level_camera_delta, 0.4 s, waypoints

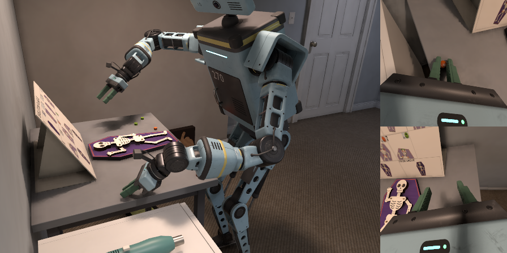R -394 448 1387, -62 64 -46, -61 0 80, 63. L -193 581 844, -76 65 7, 8 0 100, 15. Base. Camera 598, 1 39 92, 100 -2 0

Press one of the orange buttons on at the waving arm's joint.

R500500500 L495447515500503500485 B500500500
